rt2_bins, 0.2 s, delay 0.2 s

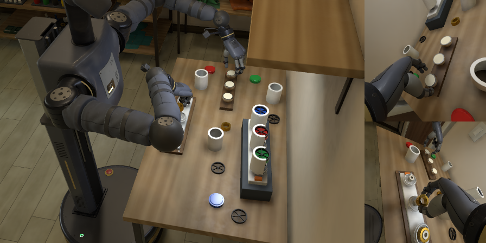R 344 86 104, 0 0 -100, 64 77 0, 30, tips 15 24 124, 24 69 125, 6 69 125, -10 42 56, -22 42 51. L 517 405 69, 2 -1 -100, -77 64 -2, 55, tips 15 -12 125, 23 -82 126, 6 -81 125, -10 -40 66, -22 -39 60. Base. Camera 572 -934 1075, -14 69 -71, 98 21 0

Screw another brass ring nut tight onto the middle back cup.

0 127 128 120 128 128 128 216 128 128 128 128 128 128 128 128 128 128 128 128 128 128 128 128 128 125 128 128 128 136 128 122 128 128 134 128 128 134 128 128 128 128 128 128 128 128 128 128
